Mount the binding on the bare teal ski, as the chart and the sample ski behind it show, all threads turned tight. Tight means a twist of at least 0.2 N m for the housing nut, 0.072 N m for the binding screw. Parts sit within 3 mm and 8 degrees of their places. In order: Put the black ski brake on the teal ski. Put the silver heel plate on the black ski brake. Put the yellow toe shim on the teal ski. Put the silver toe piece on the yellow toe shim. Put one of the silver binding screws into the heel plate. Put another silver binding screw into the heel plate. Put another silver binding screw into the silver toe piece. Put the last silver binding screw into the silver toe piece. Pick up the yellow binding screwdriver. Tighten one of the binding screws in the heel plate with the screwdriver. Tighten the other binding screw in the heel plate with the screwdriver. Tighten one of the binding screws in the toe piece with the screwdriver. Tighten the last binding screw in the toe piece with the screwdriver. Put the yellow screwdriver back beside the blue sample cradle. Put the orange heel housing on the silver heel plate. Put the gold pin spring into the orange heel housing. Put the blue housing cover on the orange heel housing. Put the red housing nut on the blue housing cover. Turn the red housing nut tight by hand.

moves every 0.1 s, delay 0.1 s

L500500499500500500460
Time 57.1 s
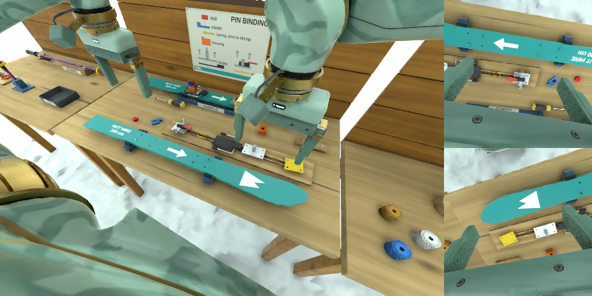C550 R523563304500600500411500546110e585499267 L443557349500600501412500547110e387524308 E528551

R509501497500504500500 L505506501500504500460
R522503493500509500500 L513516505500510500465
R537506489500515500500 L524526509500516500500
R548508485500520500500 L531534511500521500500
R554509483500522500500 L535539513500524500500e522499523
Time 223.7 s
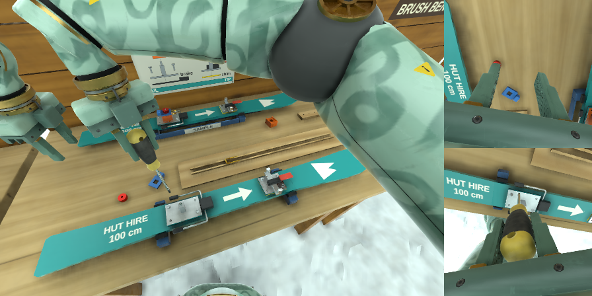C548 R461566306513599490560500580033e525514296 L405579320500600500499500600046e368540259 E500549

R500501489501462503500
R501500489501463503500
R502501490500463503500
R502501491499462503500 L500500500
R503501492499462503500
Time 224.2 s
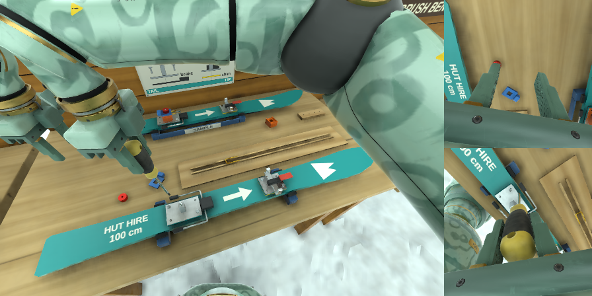C548 R461568300510599501491500600033e528511297 L405579321500600500499500600046e368540259 E500549

R504501493499463502500
R504501494499463502500
R504501495499462502500
R504501496498462502500
R504501497498462502500e508503505
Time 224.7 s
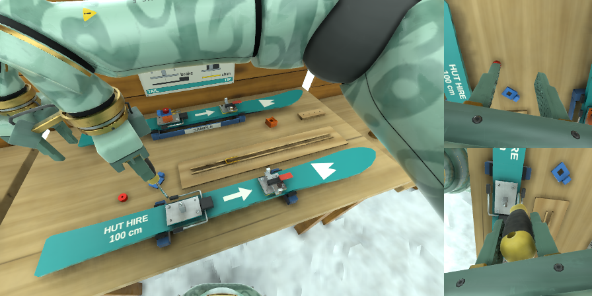C548 R463568297504600504427500568033e533510298 L405579321500600500499500600046e368540259 E500549

R503501497498463501500
R502500499498462501500
R502500499497462501500
R502501498498463500500
R501501499498465500500
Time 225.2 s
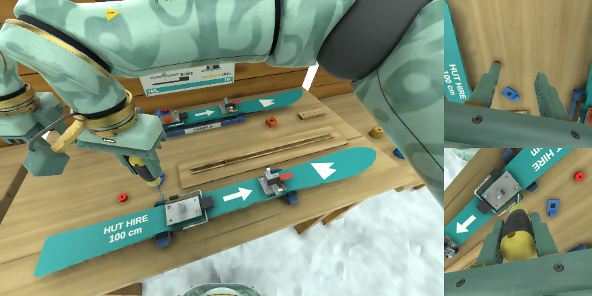C548 R464569297500600501400500503033e537510300 L405579321500600500499500600046e368540259 E500549

R501503500498471500500
R501507500499481500500
R500508499500490500500
hold
hold
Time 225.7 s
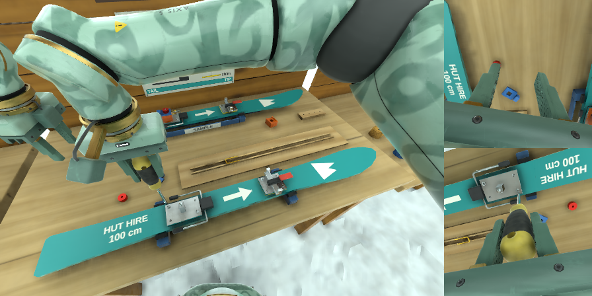C548 R465572296500600500404500471033e537511300 L405579321500600500499500600046e368540259 E500549

R501499500
hold
R501501499
R502504496
R503505496
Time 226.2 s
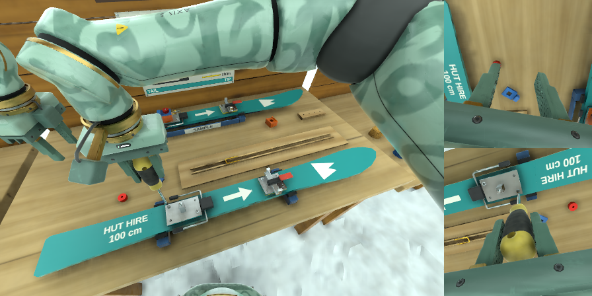C548 R465573296500600500404500471033e537511300 L405579321500600500499500600046e368540259 E500549

hold
hold
hold
R501507498
R502511498499504499500
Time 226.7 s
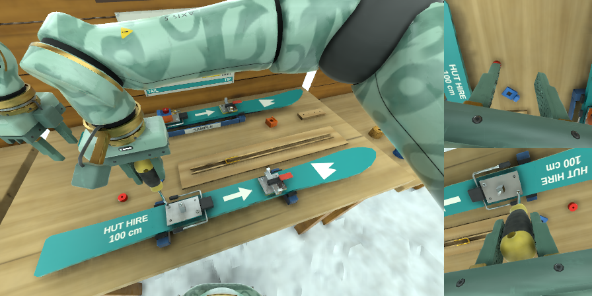C548 R465573296499600501404500471033e538511301 L405579321500600500499500600046e368540259 E500549

R501512498499524499500
R500512498498546499500e498513504
R499512499498557499500e497515505
R498512499498559499500e497517504
R498512499498559500500
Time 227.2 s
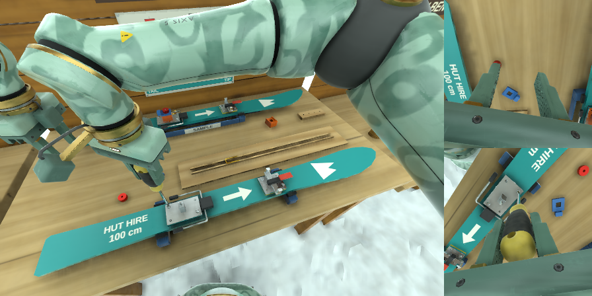C548 R465573296500600501413499550033e537514302 L405579321500600500499500600046e368540260 E500549

R499512500498559501500
R499512500498559501500
R498512501499559501500
R498512501499559501500
R499512501499560501500e501519505
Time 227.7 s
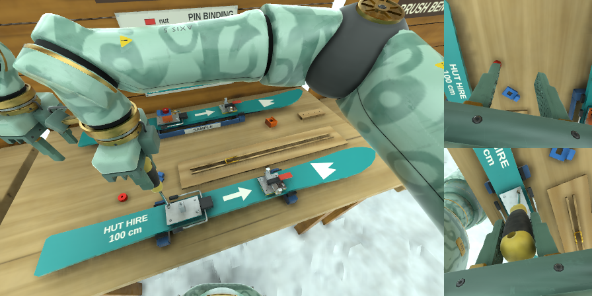C548 R464573296501600501507499600033e536517303 L405579321500600500499500600046e368540260 E500549

R499512502500559501500e502520505
R500512502500559501500e502520505
R500512502500559501500e503520505
R501512502500559501500e503520505
R501512502501560501500e501520504
